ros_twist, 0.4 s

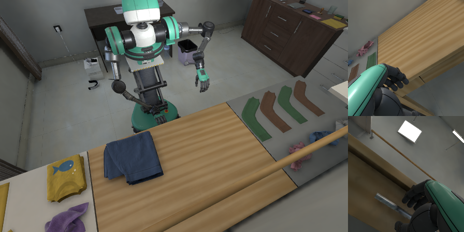R 562 -57 719, 94 1 -35, 35 0 94, 38, tips 15 21 125, 21 74 126, 4 73 126, -12 73 121, -27 75 110. L 463 257 906, 7 -10 -99, -100 0 -7, 56, tips 15 -11 124, 21 -82 126, 4 -82 125, -12 -82 122, -28 -85 109. Base. Camera 1197 -286 1738, -55 26 -80, 41 91 1

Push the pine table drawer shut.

right_twist: {linear: {x: -0.061, y: 0.000, z: 0.022}, angular: {x: 0.00, y: 0.00, z: 0.00}}
right_gripper: {position: 0.037}
right_thumb: {thumb_x: 0.000, thumb_y: 0.000, thumb_z: 0.000}
right_index: {index_x: 0.000, index_y: 0.000, index_z: 0.000}
right_middle: {middle_x: 0.000, middle_y: 0.000, middle_z: 0.000}
right_ring: {ring_x: 0.000, ring_y: 0.000, ring_z: 0.000}
right_little: {little_x: 0.000, little_y: 0.000, little_z: 0.000}
left_twist: {linear: {x: 0.000, y: 0.000, z: 0.000}, angular: {x: 0.00, y: 0.00, z: 0.00}}
left_gripper: {position: 0.057}
left_thumb: {thumb_x: 0.000, thumb_y: 0.000, thumb_z: 0.000}
left_index: {index_x: 0.000, index_y: 0.000, index_z: 0.000}
left_middle: {middle_x: 0.000, middle_y: 0.000, middle_z: 0.000}
left_ring: {ring_x: 0.000, ring_y: 0.000, ring_z: 0.000}
left_little: {little_x: 0.000, little_y: 0.000, little_z: 0.000}
cmd_vel: {linear: {x: 0.000, y: 0.000}, angular: {z: 0.000}}
